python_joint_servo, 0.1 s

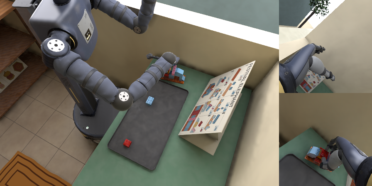R joints 66 24 -80 85 84 -53 -26, 534 17 870, 0 0 -100, 18 98 0, 17, tips 18 23 109, 17 64 109, 6 45 63, -10 42 56, -22 41 51. L joints 58 -11 -2 109 25 -83 83, 600 9 1360, 30 -95 -1, -95 -30 5, 96, tips 15 12 123, 21 -106 124, 4 -106 125, -13 -107 122, -28 -104 102. Torso joints 706. Camera 520 -726 1785, -12 51 -85, 99 14 -5
right.servo_j([1.160, 0.426, -1.405, 1.477, 1.472, -0.928, -0.462])
right.gripper.move(0.017)
right.move_thumb(0.018, 0.023, 0.109)
right.move_index(0.017, 0.064, 0.109)
right.move_middle(0.006, 0.045, 0.063)
right.move_ring(-0.010, 0.042, 0.056)
right.move_little(-0.022, 0.041, 0.051)
left.servo_j([1.017, -0.197, -0.042, 1.905, 0.432, -1.445, 1.455])
left.gripper.move(0.096)
left.move_thumb(0.015, 0.012, 0.123)
left.move_index(0.021, -0.106, 0.124)
left.move_middle(0.004, -0.106, 0.125)
left.move_ring(-0.013, -0.107, 0.122)
left.move_little(-0.028, -0.104, 0.102)
torso.move(0.706)

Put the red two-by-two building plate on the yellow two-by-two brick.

right.servo_j([1.165, 0.405, -1.403, 1.439, 1.504, -0.959, -0.489])
right.gripper.move(0.002)
right.move_thumb(0.016, 0.028, 0.104)
right.move_index(0.020, 0.052, 0.103)
right.move_middle(0.006, 0.044, 0.063)
right.move_ring(-0.011, 0.042, 0.056)
right.move_little(-0.021, 0.042, 0.052)
left.servo_j([1.017, -0.196, -0.041, 1.904, 0.433, -1.444, 1.454])
